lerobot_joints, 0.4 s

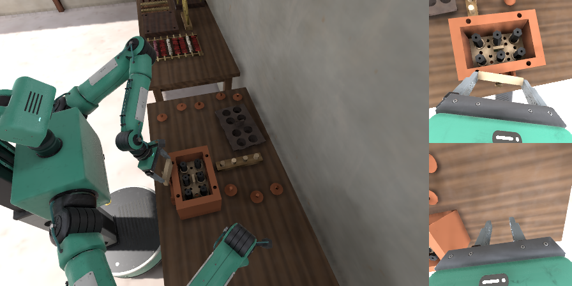R joints 125 78 -122 106 -83 90 -143, 504 -490 926, 0 1 -100, -18 -98 -1, 40. L joints 116 7 -97 128 82 -72 96, 370 -92 958, 37 -21 -90, -49 -87 0, 99. Torso joints 524. Base. Camera 393 -575 1788, 22 52 -83, 92 -39 0
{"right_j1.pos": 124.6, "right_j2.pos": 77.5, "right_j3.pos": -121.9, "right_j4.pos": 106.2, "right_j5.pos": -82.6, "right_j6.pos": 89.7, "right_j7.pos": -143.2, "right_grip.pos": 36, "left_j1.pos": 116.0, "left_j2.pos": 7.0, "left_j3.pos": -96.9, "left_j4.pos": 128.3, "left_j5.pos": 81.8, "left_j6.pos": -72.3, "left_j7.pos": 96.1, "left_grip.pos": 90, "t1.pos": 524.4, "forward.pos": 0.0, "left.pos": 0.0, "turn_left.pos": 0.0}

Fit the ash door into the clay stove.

{"right_j1.pos": 124.4, "right_j2.pos": 77.1, "right_j3.pos": -122.0, "right_j4.pos": 105.8, "right_j5.pos": -82.4, "right_j6.pos": 89.5, "right_j7.pos": -143.3, "right_grip.pos": 36, "left_j1.pos": 112.9, "left_j2.pos": -4.5, "left_j3.pos": -102.0, "left_j4.pos": 126.9, "left_j5.pos": 77.3, "left_j6.pos": -77.8, "left_j7.pos": 121.3, "left_grip.pos": 79, "t1.pos": 524.0, "forward.pos": -0.3, "left.pos": 0.2, "turn_left.pos": 0.0}
